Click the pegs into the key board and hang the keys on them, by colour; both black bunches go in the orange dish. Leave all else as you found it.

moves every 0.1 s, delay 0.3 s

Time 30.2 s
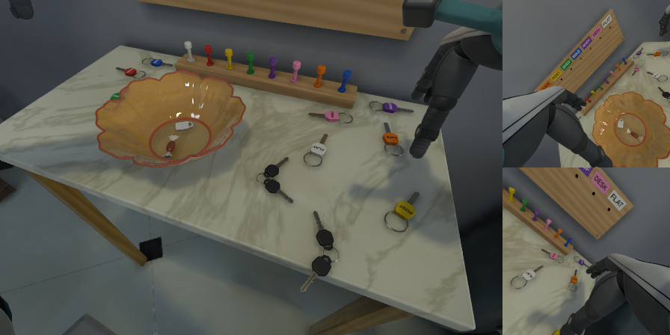C552 R559549311500600500543500590096t515488623i521606624m504606625e609516249 L458519327500600500457500410096t515512623i521394624m504394625e392517297 E526551

hold
R500498500 L500498499
R500492499e498503501 L499492499e502497503
R499484498e496501501 L499485498e503492503
R499479498501500500500e494496500 L499480498501500500500e504486502
R499476499e493493499 L499476499e506484504
R500475500e492489497 L500475500e505481502
R500477500e493486496 L500477499e503480499
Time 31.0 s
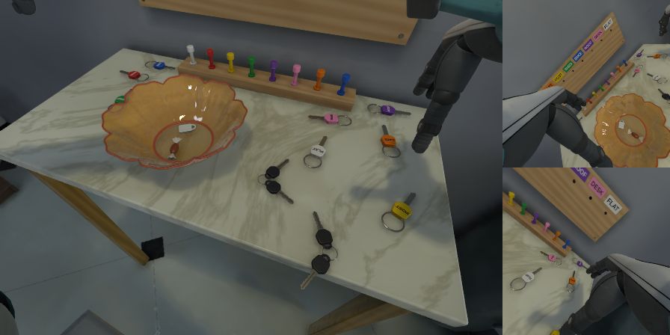C552 R560548312500600500543500590096t515488623i521606624m504606625e609520252 L459518328500600501457501410096t515512623i521394624m504394625e394518300 E526551

R500481500e494487496 L500480499e502482498
R500481500e494488496 L500481501e502484499
R500479500e493486496 L500480501e502482498
R500479500e493485495 L500479500e502481498
R500479500e493484496 L500478500e503481498
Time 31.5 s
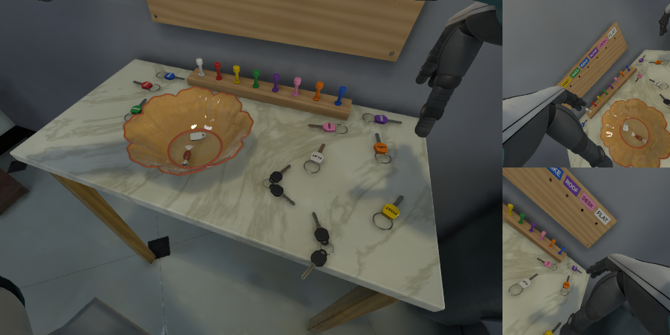C552 R562547318500600501543500590096t515488623i521606624m504606625e608525256 L461517333500600501457501410096t515512623i521394624m504394625e398521305 E526551

R500481501e494486496 L501480500e503482499
R500482501e494487496 L501481500e503484499
R500481500e493487496 L500481501e503483499
R500479500e493486496 L500480501e503482498
R501481501e492487497 L501480501e503483499
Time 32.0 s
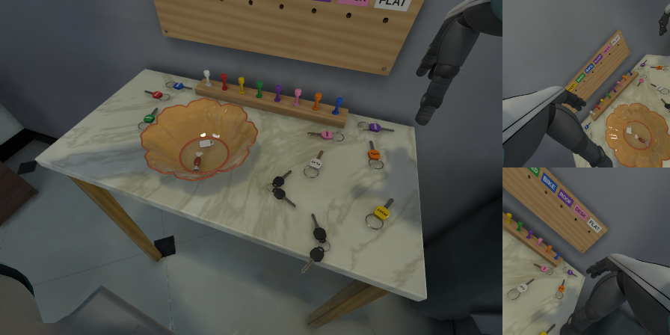C552 R565548323500600501543500590096t515488623i521606624m504606625e607529259 L464518339500600501457501410096t515512623i521394624m504394625e402522310 E526551

R501483501e492490497 L501482501e504484499
R501488501e492493497 L501487502499500500500e502487499
R500493501e493500500 L500494502e503494501
R500499501499500500500e495505502 Le504501503
L501501501
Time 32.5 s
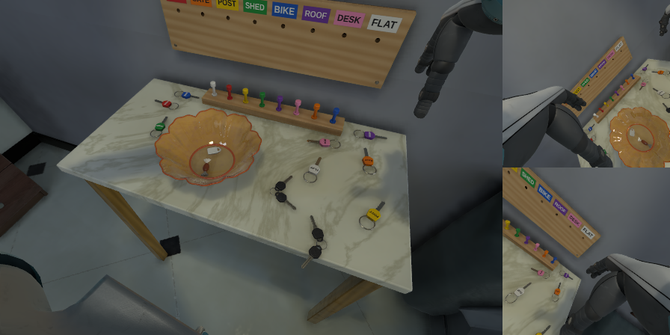C552 R568550329500600500543500590096t515488623i521606624m504606625e606535262 L467520345500600501457501410096t515512623i521394624m504394625e407526315 E526551

hold
hold
hold
B501502500
B503510502
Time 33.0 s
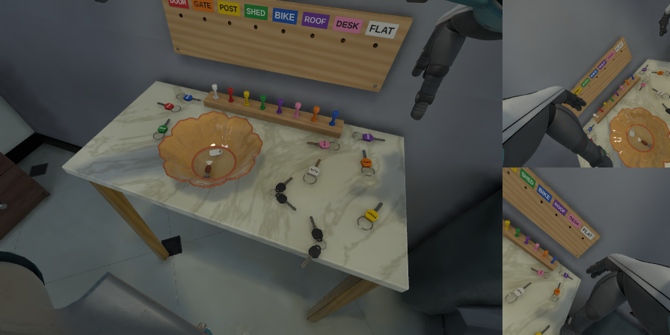C552 R568551330500600500543500590096t515488623i521606624m504606625e604538263 L467522346500600500457500410096t515512623i521394624m504394625e408527317 E526551

B506521505
B510532507
B513542509
B515550510
B517556511
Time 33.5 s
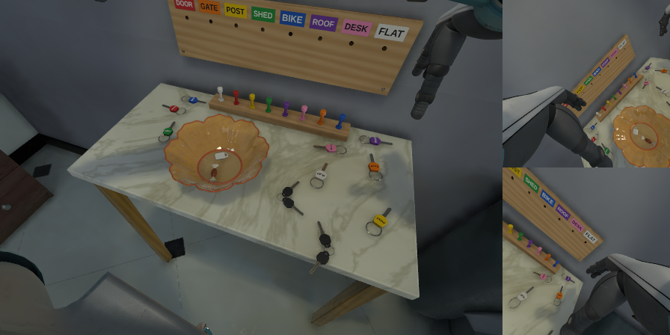C551 R568551330500600500543500590096t515488623i521606624m504606625e604538264 L467522346500600500457500410096t515512623i521394624m504394625e408527317 E526551

B518559512
B518560512
B517558512
B516554511
B515548510
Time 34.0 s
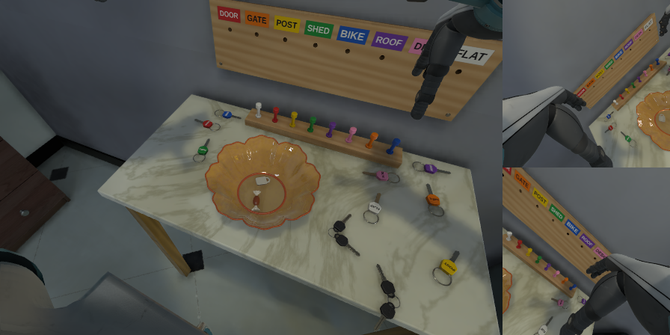C552 R568551330500600500543500590096t515488623i521606624m504606625e607538260 L467522346500600500457500410096t515512623i521394624m504394625e412527315 E526551

B512541509
B509531507
B506520504
B503509502
hold
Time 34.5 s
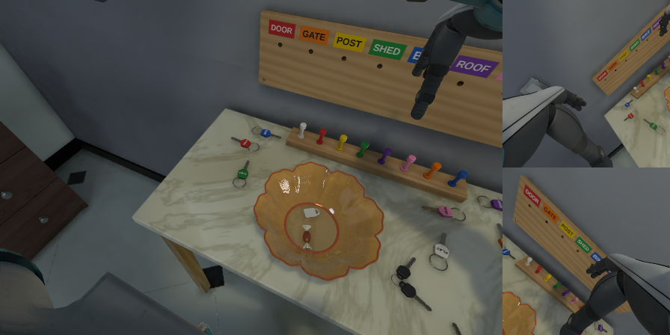C552 R568551330500600499543500590096t515488623i521606624m504606625e605537263 L467522346501600500457500410096t515512623i521394624m504394625e409527316 E526551

hold
hold
hold
hold
hold
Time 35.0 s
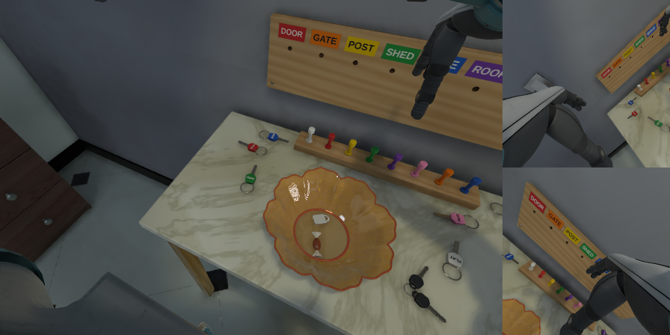C552 R568551330500600500543500590096t515488623i521606624m504606625e604538264 L467522346500600500457500410096t515512623i521394624m504394625e408527317 E526551

E499500
E486499
E459497
E425495
E398494
E387493
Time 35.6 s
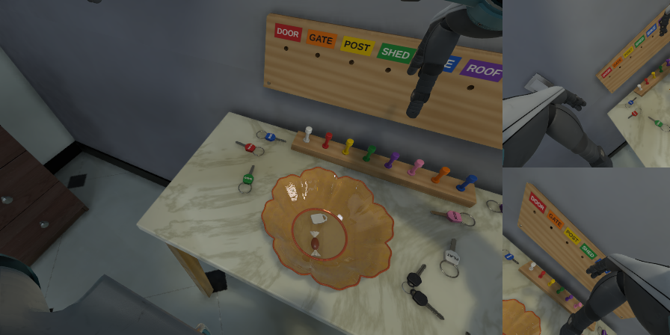C551 R562551334500600500538500593096t515488623i521606624m504606625e602538269 L460522343500600500463500407096t515512623i521394624m504394625e403527311 E523551

E395494
E421495
hold
hold
hold
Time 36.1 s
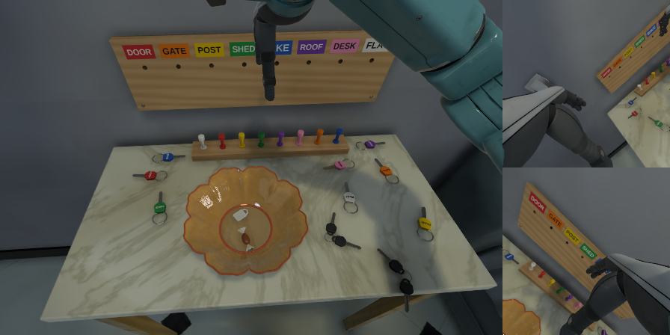C550 R505552348500600500488500599096t515488623i521606624m504606625e572538311 L411522307500600500512500401096t515512623i521394624m504394625e378528250 E494549

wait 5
Ri501500500
Rm501500500
Ri502500500m502500500
hold
hold
hold
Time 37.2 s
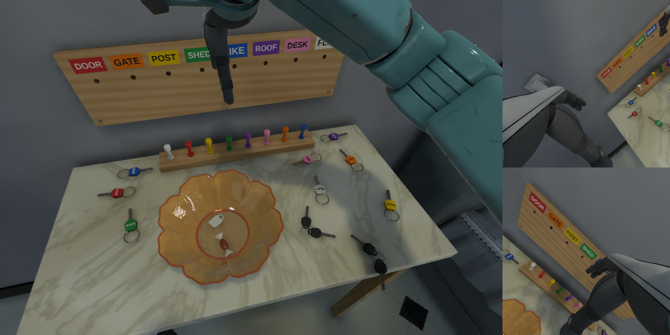C549 R493552347500600500477500597096t515488623i523605624m506606625e563538317 L404522296500600500523500403096t515512623i521394624m504394625e376528236 E487549

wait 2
R498513507502499501500t500504501i501493501m500496500e508501500 L495515499500502500500e494505483
R495527515504497502500t500509501i501487501m500490500e512508500 L489531498500505500500e490511467
R495538520506496503500t500511501i500486501m500488500e514519499 L484543497500505500500
R495545521507495503500t500513500i500488500m500488500e513529497 L482550497500504500500
R498550519508493502500t500512500i500489500m500488500e513536495 L482553496500504500500
R499551516509492501500t500512500i500489500m500488500 L481552496500504500500
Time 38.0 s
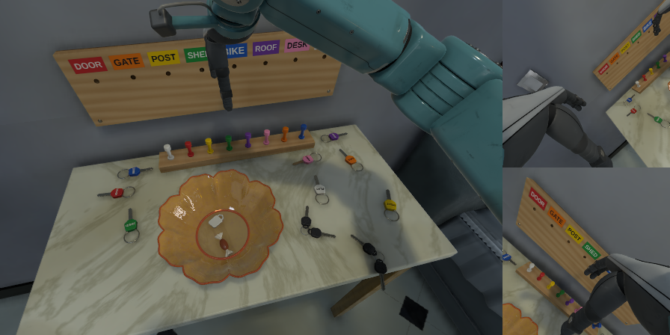C549 R491559351498600504475496597089t515494624i524596626m506600625e565540317 L401531296500600500519500402096t515512623i521394624m504394625e374530230 E487549

R501552514509491500500t500513500i500489500m501488500 L482549497500504500500
R501551513509490499500t500512500i500488500m501488500 L484544497500504500500
R500548514507491499500t500511500i500488500m500488500 L489531498500504500500
R499540516505493499500t500510500i500494500m500488500 L493518499500503500500
R499525515503496499500t500509500i500494500m500495500e500507498 L497508500
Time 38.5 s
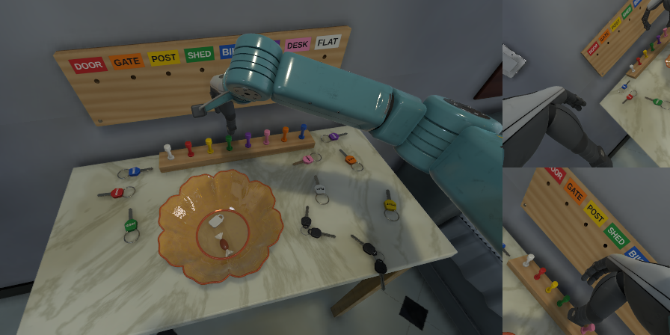C549 R490586361495598518462482590053t515512624i524579626m506582625e572556315 L391558294500600500511500401096t515512623i521394624m504394625e373535207 E487549

R498512511502498500500t500503500m500495500
R498503506t500503500m500497500
R500501502i500498499
Rt500507499i500496499m500496499
Rt500501500i500499500m500499500
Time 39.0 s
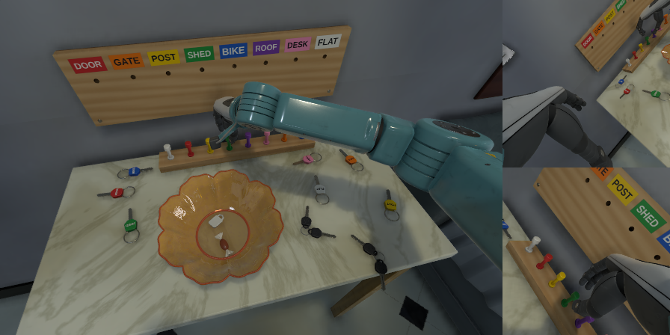C549 R489601368494597524453476585029t515524624i524567626m506568625e574564312 L389565293500600499508499400096t515512623i521394624m504394625e373535201 E487549

Rt500501500i500501500
hold
Rm500501500
hold
R500501501
R499506505
R498512508
R498514508
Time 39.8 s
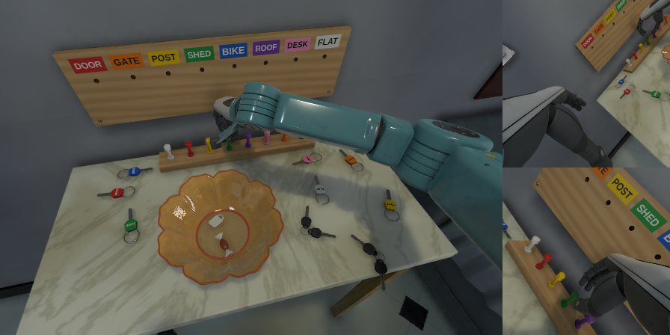C549 R490601368494597524453476585025t515527624i524567625m507567625e574564312 L389565293500600499508500400096t515512623i521394624m504394625e373535201 E487549

R498512505t500503500i500499500m500497500
R499509502t500505500i500497500m500495500
R500506501t500505500m500495500
Rt500504500i500496500m500495500
Rt500504500i500496500m500495500
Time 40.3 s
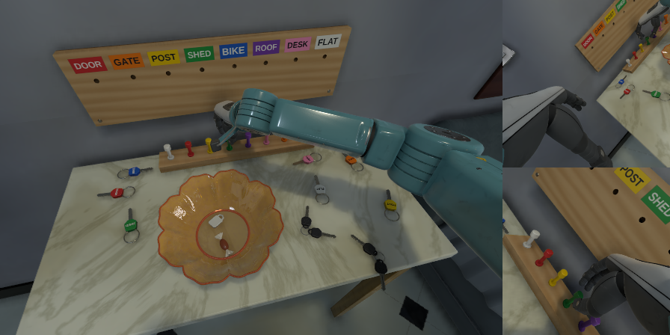C549 R489606371494597524453476585024t515528624i524567625m507567625e572566312 L389565293500600499508499400096t515512623i521394624m504394625e373535201 E487549

Rt500504500m500495500
Rt500499500i500496501m500500499
Ri500496500m500501499
Ri500495500
Ri500494500
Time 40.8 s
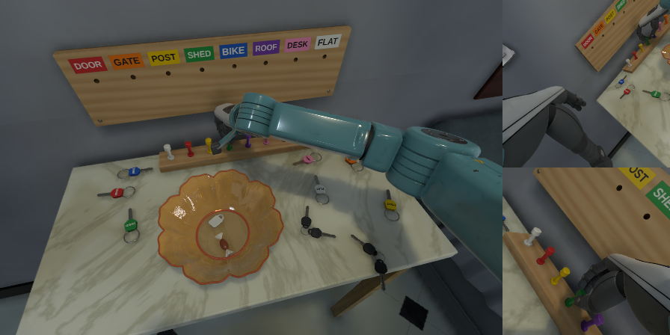C549 R489607371494597524453476585013t515533625i524561625m507560626e571567311 L389565293500600500508500400096t515512623i521394624m504394625e373535201 E487549

R501497500i500495500
R500493500i500494500
R500488500t500505499i499498499m500499500
R501484499t501510497i499498498m500497499
R505479494505499498500t501509498m500498499
